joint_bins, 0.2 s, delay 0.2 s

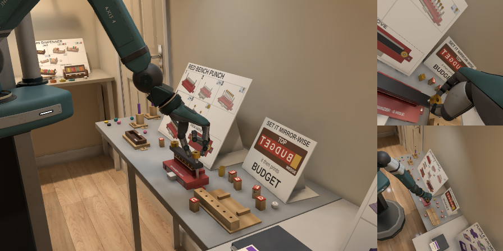R joints -42 37 118 -13 -11, 447 364 103, 9 -7 -99, 63 78 0, 10, tips 15 30 124, 15 65 125, 6 45 63. Torso joints 666. Base. Camera 1037 -275 474, -66 68 -32, 73 68 -3

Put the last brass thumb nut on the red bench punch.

127 131 127 126 129 0 128 128 128 128 128 128 128 128 128 128 128 128 128
